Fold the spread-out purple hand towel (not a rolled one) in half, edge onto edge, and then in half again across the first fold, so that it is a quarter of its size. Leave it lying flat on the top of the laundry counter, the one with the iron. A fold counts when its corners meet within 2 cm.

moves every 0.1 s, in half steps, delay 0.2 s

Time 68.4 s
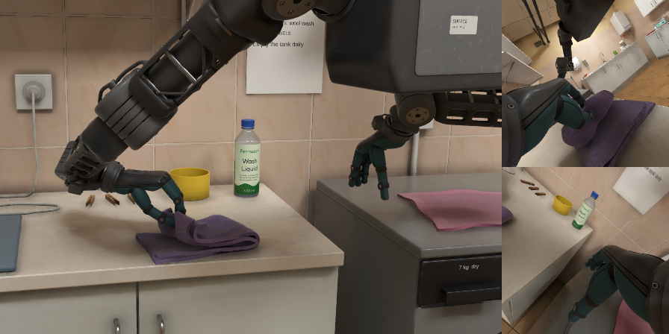C513 R566593613499600501456498590095t515492624i521602625m504602625r488603621e669541591 L466604584556583495418556508000t526453621i520435626m504455625r487452621e458541524

L497500500t489529504i501489500m500473501r499476501
L496500498t491529503i501487500m500471501r501483500
L496500498i500489500m500479499r501490499
L494500499t499506500i500494500m500486498r501493499
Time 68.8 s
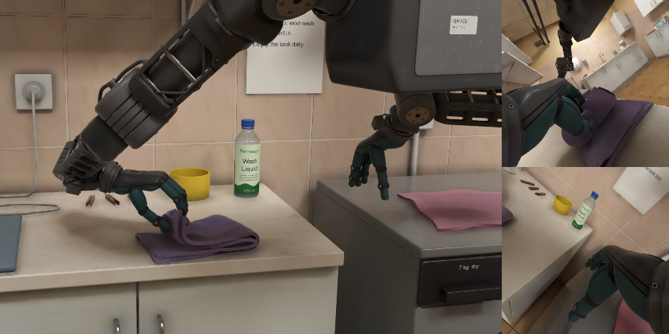C513 R566593613499600501456498590095t515492624i521602625m504602625r488603621e669541591 L465604584556583495418556508028t517474624i521427625m504434626r487432623e458540524

L494500499i500499500m500497499
L496500498i500502500m500503501
L495500496t500499500i500503500m500505501
L491500491500498507500
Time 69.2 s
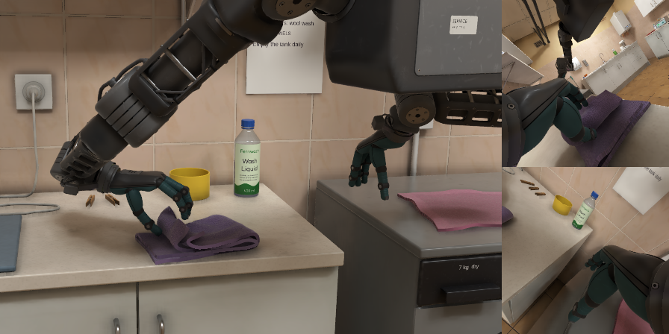C513 R566593613499600501456498590095t515492624i521602625m504602625r488603621e669541591 L464604584556583495418556508049t515484624i521421625m504419625r488423622e458540525

L488498487500494514500m500502500
L483496480501492519500
L479494478501492522500
L478490479500490520500e469488433
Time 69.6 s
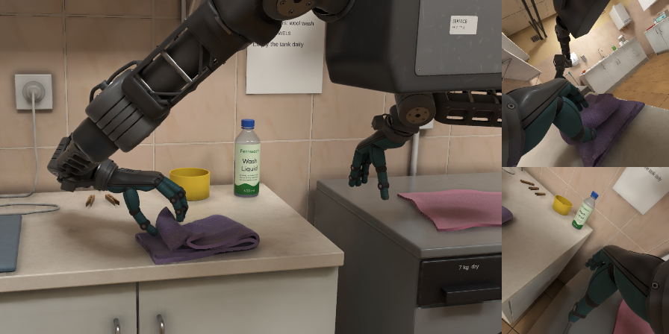C513 R566593613499600501456498590095t515492624i521602625m504602625r488603621e669541591 L462604582550586497414550506046t515484624i521423625m504423625r488423621e455541519

L476486477501486519500
L480478480500484520500
L487470485498482521500
L495460493500484520500
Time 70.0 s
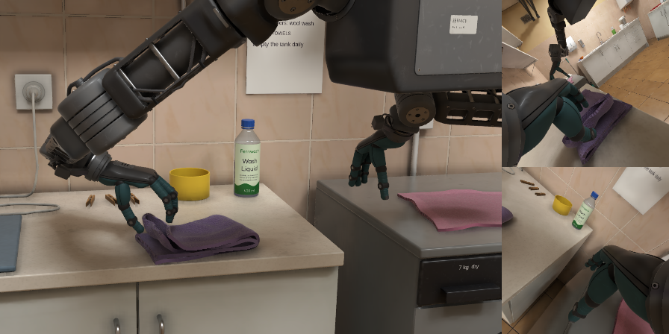C513 R566593613499600501456498590095t515492624i521602625m504602625r488603621e669540591 L456602577536593500407536498046t515484624i521423625m504423625r488423621e449539505

L499454498500486517500
L503458500499488513500
L503470500499492508500
L503486500
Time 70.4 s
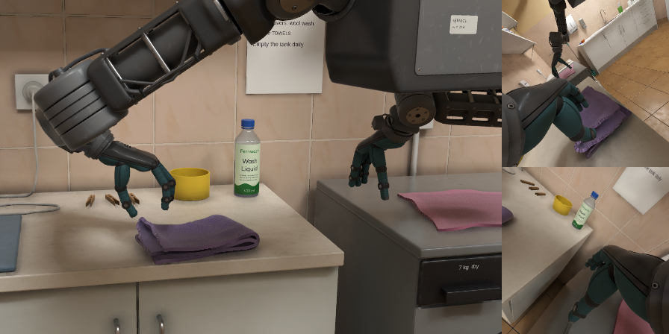C513 R566593613499600501456498590095t515492624i521602625m504602625r488603621e669540591 L455593576522597503403522487046t515484624i521423625m504423625r488423621e444535493

hold
hold
L497504495503496493500t500494500i500506500m500506500r500506500
L496510491504492485500t500496500i500502500m500501500
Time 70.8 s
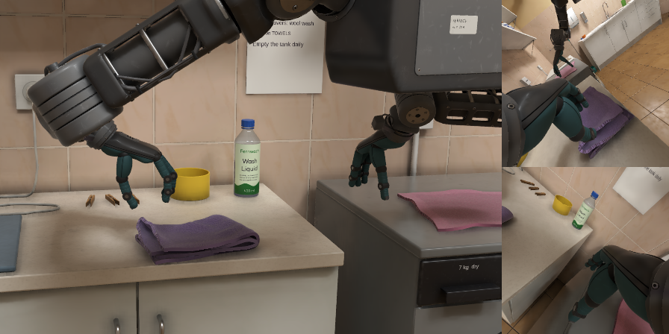C513 R566593613499600501456498590095t515492624i521602625m504602625r488603621e669541591 L455590576520598503403520485046t515484624i521423625m504423625r488423621e443533490

L494518485505486477500t501483497i499509499m500504499r500505500
L496524483506484471500t500496500i500505500m500505500r500505500
L496526483508482470500t500498500m500504500
L498530484508482470500t500501501i500502500m500504500r500503500
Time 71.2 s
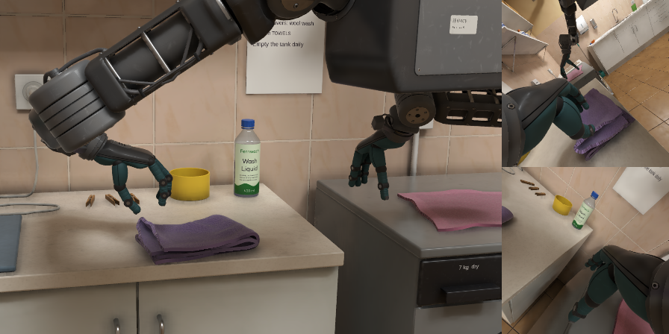C513 R566593613499600501456498590095t515492624i521602625m504602625r488603621e669541591 L454593574532595508408533478030t515473623i521430625m504427625r488429621e444535488

L502538486509484471500t501495499i500504499m500501500
L509544489509486474500t502480494i500511497m500505498
L510538493506488481500t500496499i500502500m500501500
L508526497505492487500t501490497i500505499m500504499
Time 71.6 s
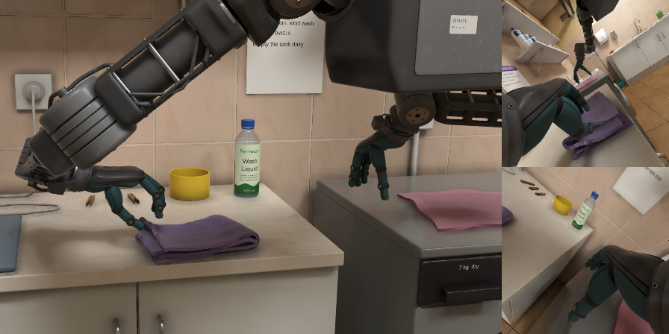C513 R566593613499600501456498590095t515492624i521602625m504602625r488603621e669541591 L455600571550585519421553471023t516471623i521434625m504431625r488432621e448540485

L504514499t499512504i500494502m500500502
Lt499510503
Lm500499501
hold
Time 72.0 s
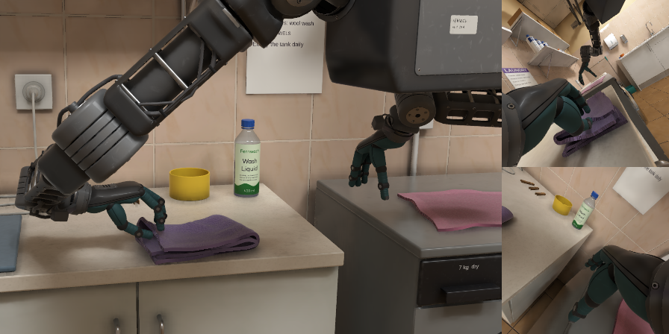C513 R566593613499600501456498590095t515492624i521602625m504602625r488603621e669541591 L457604570556579524427561469016t516467623i521436625m504434625r488432621e452545486

hold
L502502503
L505504507
L510508510e499500508
L514510512
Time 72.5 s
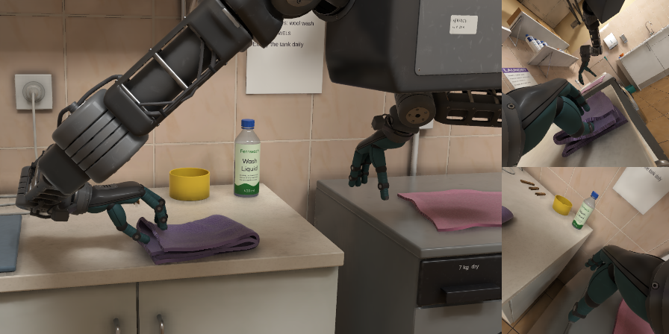C513 R566593613499600501456498590095t515492624i521602625m504602625r488603621e669541591 L457605571556580524427561469024t515473624i521433625m504434625r488432621e452545486

L517506513
L518504512
L516502508
L511500505
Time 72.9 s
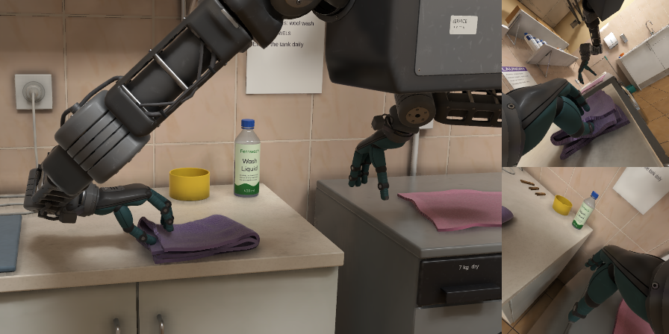C513 R566593613499600501456498590095t515492624i521602625m504602625r488603621e669541591 L461606574556580524427561469024t515473624i521433625m504434625r488432621e453546488

L506500501
Lt500501500
hold
hold
